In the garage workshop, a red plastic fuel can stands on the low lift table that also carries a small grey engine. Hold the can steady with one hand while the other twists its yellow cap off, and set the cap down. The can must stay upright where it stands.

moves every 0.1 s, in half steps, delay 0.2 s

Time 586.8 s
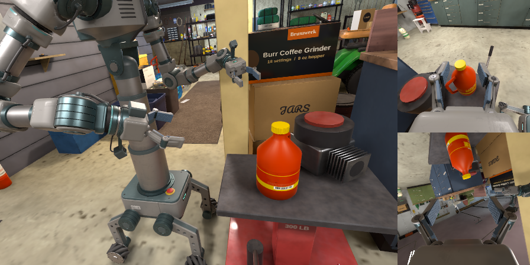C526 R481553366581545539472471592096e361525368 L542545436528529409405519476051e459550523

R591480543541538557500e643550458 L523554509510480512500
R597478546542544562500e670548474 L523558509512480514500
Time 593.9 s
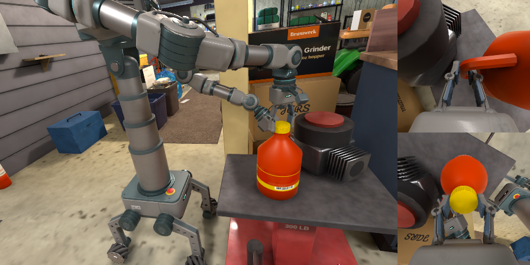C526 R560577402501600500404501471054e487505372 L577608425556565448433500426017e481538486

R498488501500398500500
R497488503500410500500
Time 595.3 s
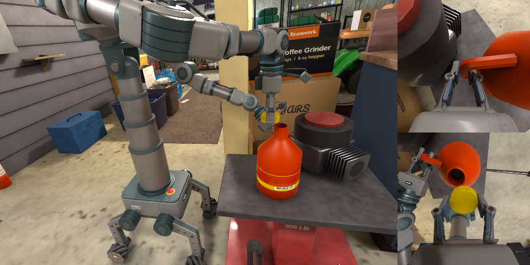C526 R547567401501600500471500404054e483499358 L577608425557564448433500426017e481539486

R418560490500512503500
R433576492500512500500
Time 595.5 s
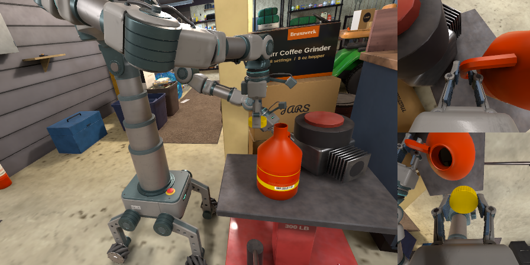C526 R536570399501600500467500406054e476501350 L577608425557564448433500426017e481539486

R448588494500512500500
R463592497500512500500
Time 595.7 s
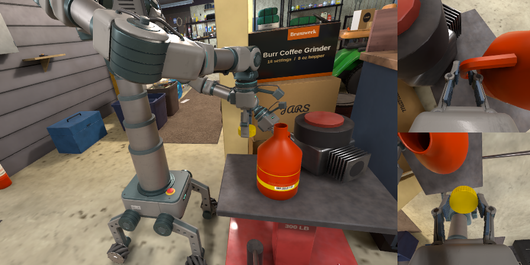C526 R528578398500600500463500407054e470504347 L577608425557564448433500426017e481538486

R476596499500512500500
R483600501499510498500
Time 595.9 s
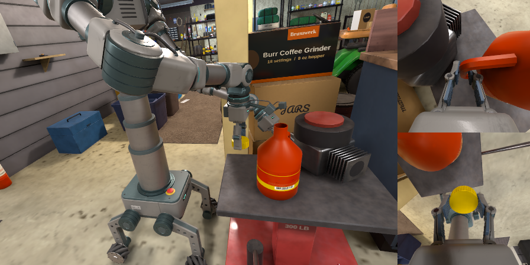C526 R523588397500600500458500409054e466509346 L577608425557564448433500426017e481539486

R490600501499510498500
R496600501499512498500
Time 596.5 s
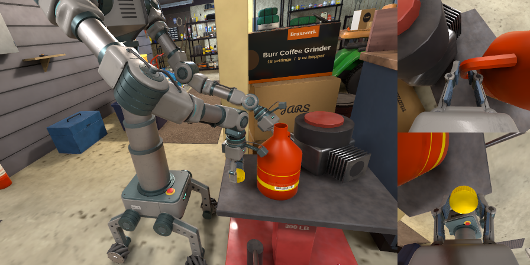C526 R520622397499600500447500415054e464523358 L577608425556565449433500426017e481539486

R501558502
R500538503
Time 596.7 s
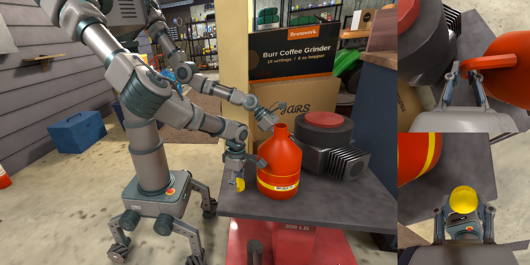C526 R520632397500600500445500417054e464528365 L577608425556565449433500426017e481539486

R498522501
R498512501
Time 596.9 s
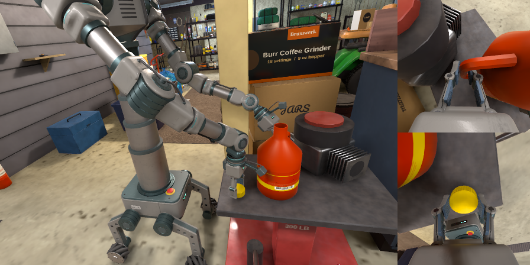C526 R520639397500600500445500417054e465530371 L577608425556565449433500426017e481539486

R498504501
hold
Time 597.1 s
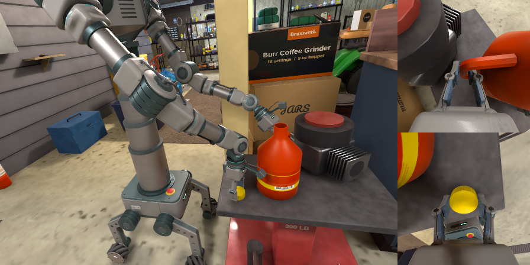C526 R520641397500600500445500416054e465532374 L577608425556565449433500426017e481538486

hold
R498496501
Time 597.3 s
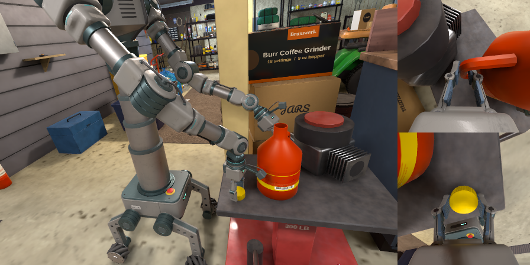C526 R520641397501600500445500416054e465532375 L577608425557564449433500426017e481538486

hold
hold
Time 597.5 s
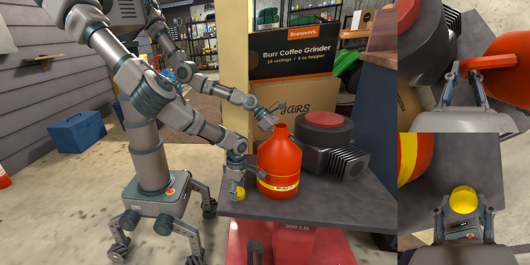C526 R520641397501600500445500416054e465532375 L577608425557564449433500426017e481538486

hold
R498496501500500500528 L498496501500500500532
hold
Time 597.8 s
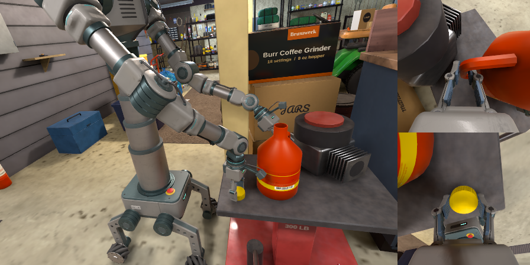C526 R520641397501600500445500416054e465532375 L577608425557564449433500426017e481538486

hold
hold
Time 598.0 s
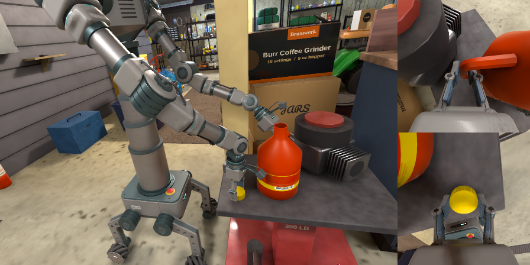C526 R520641397500600500445500416055e465532375 L577608425556565449433500426019e481538486

R498496501
hold
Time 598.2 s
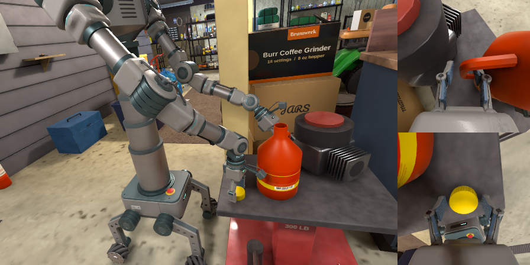C526 R520641397500600500445500416081e465532375 L577608425556565449433500426049e481538486

R498490501 L494492505
R498472501 L485480513
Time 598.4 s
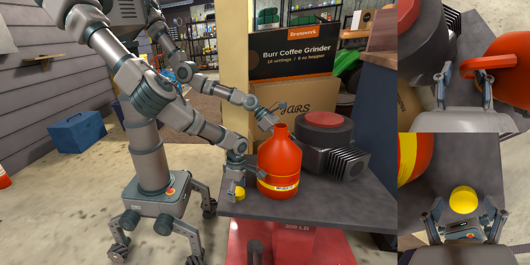C526 R520641397500600500445500416082e465532375 L577608425556565449433500426049e481538486

R498448501 L473466523
R492424499 L462454535
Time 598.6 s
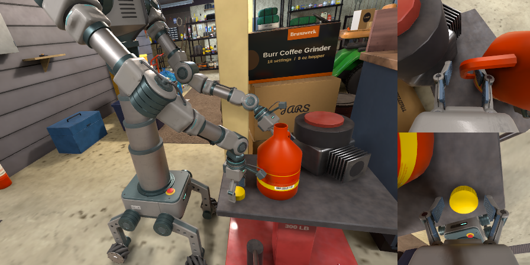C526 R520641397500600500445500416082e465532374 L577607426556565449433500426049e480539487

R479410497 L454446542
R462408495 L452442546
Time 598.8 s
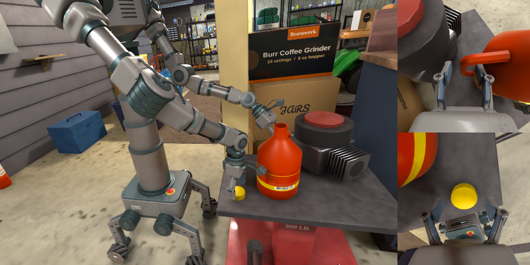C526 R520636397501600500445501416082e465530369 L574604428556565449433500426049e474542488

R455420493 L455448540e445522528
R458442494 L465460533e462514527
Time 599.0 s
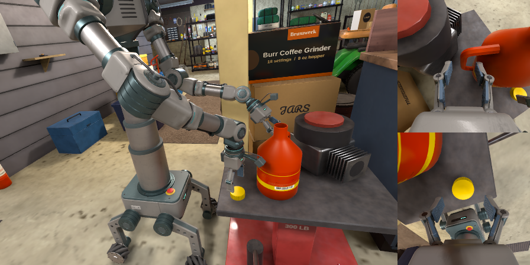C526 R518626397501600500445501416082e463526360 L569599432556565449433500426049e466546490

R468464496 L477472522e476508515
R484482500 L491486511e491502505
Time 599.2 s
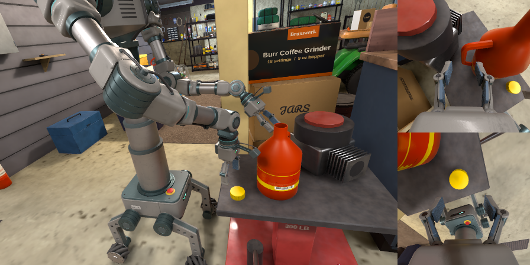C526 R513617396501600500445501416082e460522352 L564593437557565449433500426049e459549493

R496494501 L498496504e501500502
Le503498500
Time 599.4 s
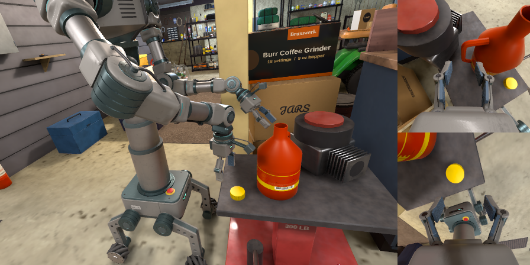C526 R509613395501600500445501417082e457520348 L562590439557565449433500426049e456550495

hold
hold
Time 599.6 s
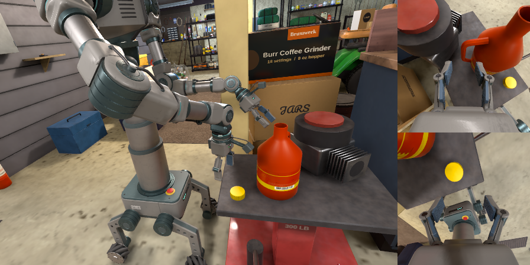C526 R509613395501600500445501417082e457520348 L561590440557565449433500426049e455550495

L498496501
hold
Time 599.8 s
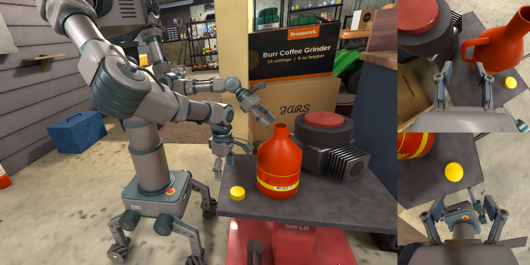C526 R509613395501600500445501417082e457520348 L562590440556565449433500426049e455549495

hold
hold
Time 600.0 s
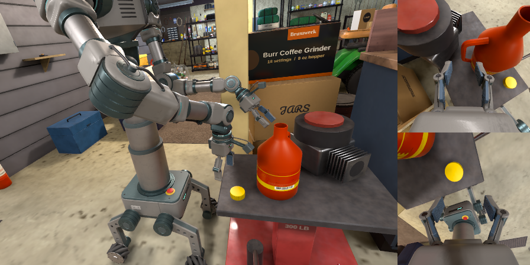C526 R509613395500600500445501417082e457520348 L561590440556565449433500426049e455549495

hold
hold
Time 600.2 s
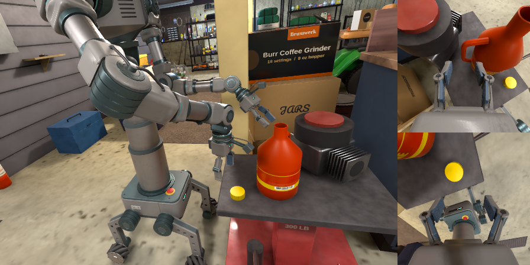C526 R509613395500600500445500417082e457520348 L562590440556565449433500426049e455549495

hold
hold
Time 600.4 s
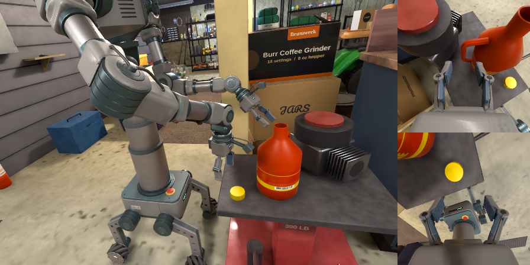C526 R509613395500600500445500417082e457520348 L562590440556565449433500426049e455549495

done
